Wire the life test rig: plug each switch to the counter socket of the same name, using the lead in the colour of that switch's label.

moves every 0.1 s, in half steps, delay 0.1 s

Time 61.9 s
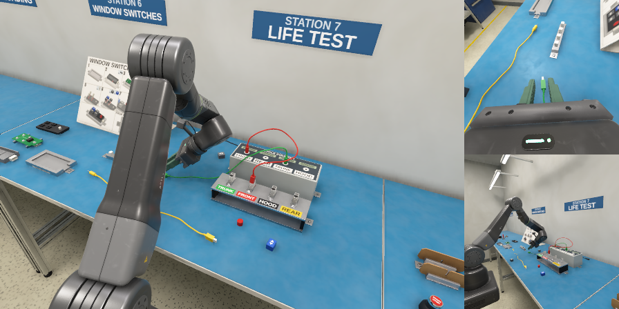C536 R450649440424565505507501600026e471542378

R546510498501498502500
R527512498
R508504498
R501498497
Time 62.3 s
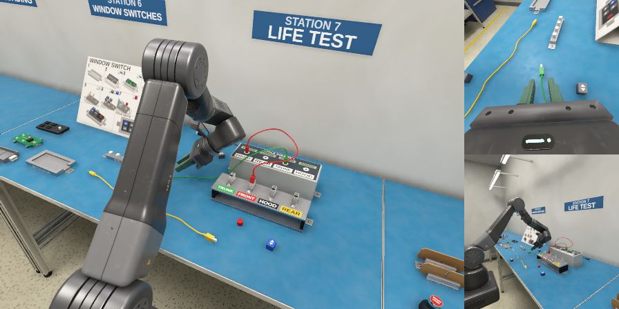C536 R459650440423564504506501600026e476544379

hold
R497500499
R481506500
R465514500
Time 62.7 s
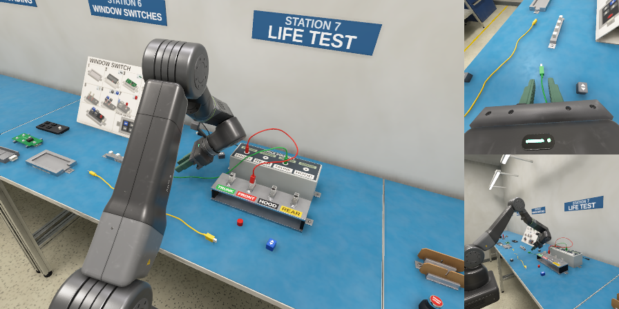C536 R459650440423564504506500600026e476544379

R450524502502500499500
R444532504
R456534501
R474530499500502500500
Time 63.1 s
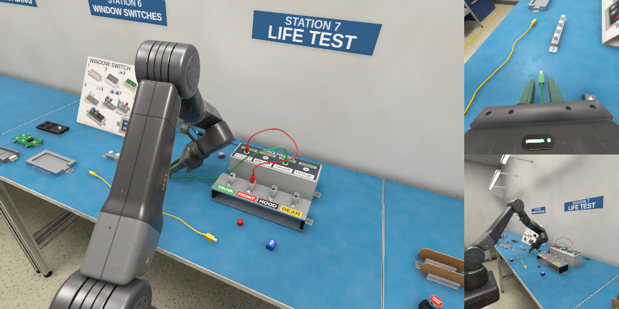C536 R449656441424564505506500600026e471546382

R487518498
R496508498
hold
R501500497
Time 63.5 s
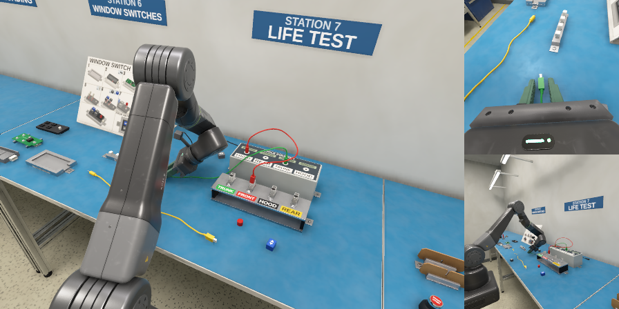C536 R446660441424564505507500600026e470548384

R501500497500500500474
hold
hold
hold
hold
